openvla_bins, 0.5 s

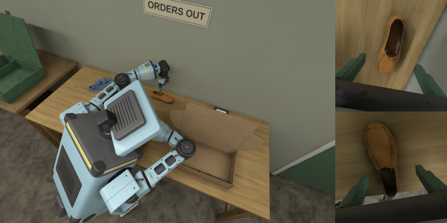R -181 179 1067, -5 61 79, 96 24 -13, 96. L -41 -196 1320, -7 61 79, 29 -75 60, 100. Base. Camera 1071, 6 -60 -79

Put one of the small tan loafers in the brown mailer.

121 128 131 129 130 131 223 128 129 129 128 128 128 231 128 128 128
